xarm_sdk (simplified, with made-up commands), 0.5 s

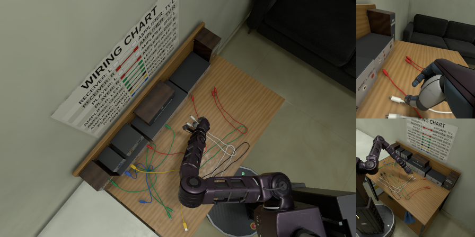R 281 -503 122, 25 -43 -87, -87 -50 0, 11, tips 13 23 104, 13 56 105, 5 36 63, -8 34 55, -18 33 50. Base. Camera 410 -253 1240, -3 -24 -97, -99 14 0
arm.set_servo_cartesian([280.6, -503.4, 121.7, 179.9, -29.9, -59.9])
arm.set_gripper_position(113)
arm.move_thumb(12.8, 22.6, 104.3)
arm.move_index(13.0, 55.5, 105.2)
arm.move_middle(5.1, 36.2, 62.7)
arm.move_ring(-8.1, 33.5, 55.2)
arm.move_little(-18.0, 33.0, 49.8)
base.move(0.0, 0.0, 0.0)

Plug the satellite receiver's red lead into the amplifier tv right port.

arm.set_servo_cartesian([270.8, -518.9, 115.2, 179.9, -29.8, -60.4])
arm.set_gripper_position(110)
arm.move_thumb(13.0, 23.0, 104.6)
arm.move_index(13.0, 56.1, 105.6)
arm.move_middle(5.0, 36.2, 62.7)
arm.move_ring(-8.1, 33.6, 55.7)
arm.move_little(-17.8, 33.1, 50.2)
base.move(-0.1, 0.0, 0.0)
